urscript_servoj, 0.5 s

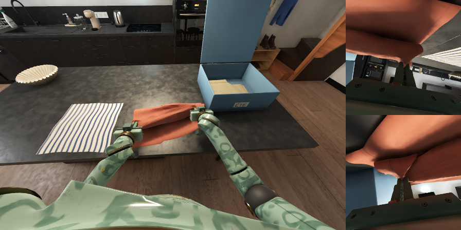R joints 25 4 -35 86 4 -54 44, 591 -46 72, 84 20 -50, -23 97 0, 4. L joints -15 19 -16 131 -7 -71 65, 410 262 98, 85 21 -48, -24 97 -2, 4. Torso joints 456. Base. Head 10 50. Camera 108 13 579, 63 11 -77, 17 -99 0
servoj([0.4308, 0.0698, -0.6063, 1.4963, 0.0748, -0.9489, 0.7649]) # right
rq_move(246) # right
servoj([-0.2550, 0.3370, -0.2858, 2.2895, -0.1267, -1.2396, 1.1334]) # left
rq_move(246) # left
set_torso([0.456])
set_base([0.000, 0.000, 0.0000])
set_head([0.1722, 0.8718])

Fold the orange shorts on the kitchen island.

servoj([0.3833, 0.0757, -0.6133, 1.4720, -0.0912, -0.7920, 0.8077]) # right
rq_move(248) # right
servoj([-0.3498, 0.3380, -0.3202, 2.1994, -0.3880, -1.0354, 1.2483]) # left
rq_move(255) # left
set_base([0.000, 0.000, -0.0001])
